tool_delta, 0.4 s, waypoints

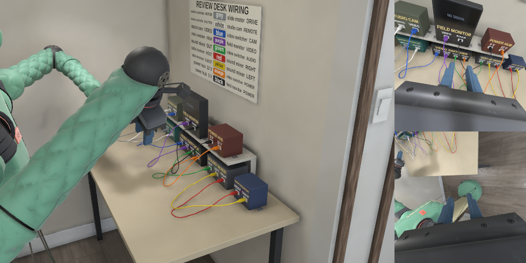R -130 344 811, -15 85 50, 51 50 -70, 30. L -259 588 1628, 77 50 39, 44 0 -90, 26. Base. Camera 890, -1 39 92, 100 1 0

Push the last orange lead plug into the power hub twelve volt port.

R501501500 L500498500500500500500 B500500500
